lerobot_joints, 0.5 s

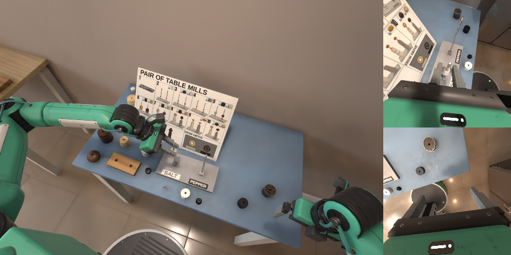R joints 59 67 -38 124 -87 115 -129, 447 -365 215, 0 0 -100, 0 -100 0, 110. L joints 73 52 -75 124 -94 52 -5, 508 69 161, 19 -68 -70, -96 -26 0, 24. Torso joints 579. Base. Camera 242 -109 806, 50 21 -84, 45 -89 4
{"right_j1.pos": 58.9, "right_j2.pos": 67.4, "right_j3.pos": -38.3, "right_j4.pos": 123.5, "right_j5.pos": -87.3, "right_j6.pos": 114.9, "right_j7.pos": -128.6, "right_grip.pos": 100, "left_j1.pos": 73.3, "left_j2.pos": 51.7, "left_j3.pos": -75.5, "left_j4.pos": 123.9, "left_j5.pos": -94.3, "left_j6.pos": 51.5, "left_j7.pos": -5.4, "left_grip.pos": 21, "t1.pos": 579.1, "forward.pos": 0.0, "left.pos": 0.0, "turn_left.pos": 0.0}

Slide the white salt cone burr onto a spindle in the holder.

{"right_j1.pos": 58.7, "right_j2.pos": 67.5, "right_j3.pos": -38.4, "right_j4.pos": 123.6, "right_j5.pos": -87.5, "right_j6.pos": 114.8, "right_j7.pos": -128.6, "right_grip.pos": 100, "left_j1.pos": 64.1, "left_j2.pos": 51.1, "left_j3.pos": -80.8, "left_j4.pos": 120.5, "left_j5.pos": -103.0, "left_j6.pos": 43.6, "left_j7.pos": -9.3, "left_grip.pos": 8, "t1.pos": 580.4, "forward.pos": 0.0, "left.pos": -0.1, "turn_left.pos": 0.0}
